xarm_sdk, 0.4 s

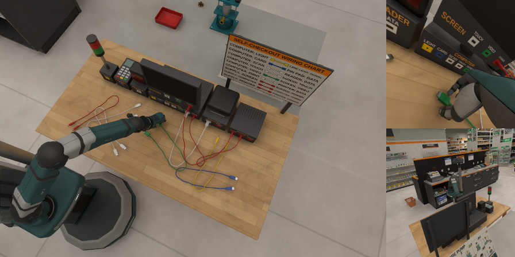R 322 615 868, -2 0 -100, 44 90 0, 19, tips 15 23 124, 15 71 126, 6 43 74. Base. Camera 695 260 2088, -15 31 -94, 91 42 0
arm.set_servo_cartesian([322.1, 615.2, 868.4, -179.7, -1.1, 154.1])
arm.set_gripper_position(165)
arm.move_thumb(15.3, 23.3, 124.2)
arm.move_index(15.4, 70.7, 125.8)
arm.move_middle(6.3, 43.3, 74.3)
base.move(0.0, 0.0, 0.0)

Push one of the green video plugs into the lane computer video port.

arm.set_servo_cartesian([322.1, 615.4, 862.2, -179.8, -1.0, 154.1])
arm.set_gripper_position(154)
arm.move_thumb(15.2, 25.4, 124.2)
arm.move_index(15.3, 67.3, 125.7)
arm.move_middle(5.7, 44.0, 74.0)
base.move(-0.2, 0.0, 0.0)
